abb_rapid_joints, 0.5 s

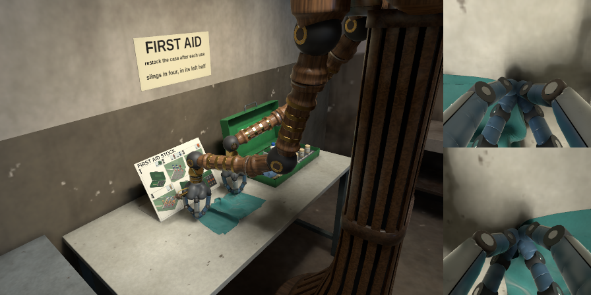R joints 24 37 -95 70 37 -75 -70, 567 -25 820, -1 -7 -100, -62 78 -5, 0, tips 0 -8 180, 14 0 180, 3 10 179, -12 -1 179. L joints -29 10 34 75 -9 -82 -145, 602 249 820, 1 6 -100, 78 62 5, 0, tips 0 9 178, 10 1 180, 2 -9 178, -10 1 178. Torso joints 649. Base. Camera -231 1122 1678, 56 -73 -40, -81 -59 -5
T_ROB_R: MoveAbsJ [24.1,36.9,-95.2,70.0,37.2,-74.7,-70.1], vmax, fine, tool0;
T_ROB_R: g_MoveTo 0.0;
T_ROB_R: Set_thumb [0.0,-7.7,179.9];
T_ROB_R: Set_index [14.0,0.2,180.0];
T_ROB_R: Set_middle [3.5,10.5,178.5];
T_ROB_R: Set_ring [-11.6,-0.5,179.5];
T_ROB_L: MoveAbsJ [-28.6,10.3,33.8,74.6,-9.4,-82.2,-145.0], vmax, fine, tool0;
T_ROB_L: g_MoveTo 0.0;
T_ROB_L: Set_thumb [0.0,9.1,178.3];
T_ROB_L: Set_index [9.9,0.6,180.3];
T_ROB_L: Set_middle [1.9,-9.3,177.8];
T_ROB_L: Set_ring [-10.4,1.0,178.5];
Set_torso [649.5];
Set_base [0.0,0.0,0.0];

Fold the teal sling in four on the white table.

T_ROB_R: MoveAbsJ [27.2,36.8,-96.3,73.6,36.8,-76.1,-70.1], vmax, fine, tool0;
T_ROB_R: Set_thumb [0.0,18.3,162.5];
T_ROB_R: Set_index [-22.0,-0.4,153.9];
T_ROB_R: Set_middle [0.0,-23.1,154.1];
T_ROB_R: Set_ring [23.3,0.5,154.0];
T_ROB_L: MoveAbsJ [-28.4,9.6,33.8,77.2,-8.4,-84.3,-145.6], vmax, fine, tool0;
T_ROB_L: Set_thumb [0.0,-14.0,163.3];
T_ROB_L: Set_index [-25.9,0.3,152.3];
T_ROB_L: Set_middle [-0.4,21.9,154.2];
T_ROB_L: Set_ring [22.5,-0.1,154.3];
Set_base [0.1,0.0,0.0];
